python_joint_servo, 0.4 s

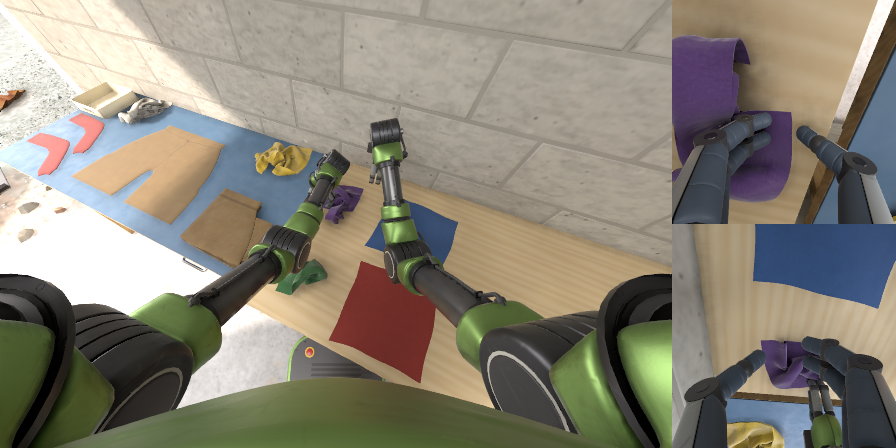R joints -9 35 88 -15 -85 -161, 698 -150 160, 0 0 -100, -97 24 0, 39, tips 0 -28 145, 12 28 147, -12 28 147. L joints -21 42 51 -37 -92 -91, 684 54 18, -2 -6 -100, 34 94 -6, 27, tips 0 22 145, 12 -22 147, -12 -22 146. Torso joints 580. Base. Head 0 58. Camera 103 0 772, 53 0 -85, 0 -100 0
right.servo_j([-0.160, 0.604, 1.528, -0.255, -1.476, -2.803])
right.gripper.move(0.039)
right.move_thumb(0.000, -0.028, 0.145)
right.move_index(0.012, 0.028, 0.147)
right.move_middle(-0.012, 0.028, 0.147)
left.servo_j([-0.362, 0.730, 0.888, -0.639, -1.614, -1.588])
left.gripper.move(0.027)
left.move_thumb(0.000, 0.022, 0.145)
left.move_index(0.012, -0.022, 0.147)
left.move_middle(-0.012, -0.022, 0.146)
torso.move(0.580)
base.move(0.000, 0.000, 0.000)
head.move(0.000, 1.011)

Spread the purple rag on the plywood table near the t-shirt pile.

right.servo_j([-0.160, 0.605, 1.528, -0.254, -1.477, -2.804])
right.move_index(0.012, 0.027, 0.146)
right.move_middle(-0.012, 0.027, 0.147)
left.servo_j([-0.362, 0.732, 0.877, -0.632, -1.609, -1.585])
left.gripper.move(0.001)
left.move_thumb(0.000, 0.006, 0.139)
left.move_index(0.012, -0.008, 0.143)
left.move_middle(-0.012, -0.009, 0.143)
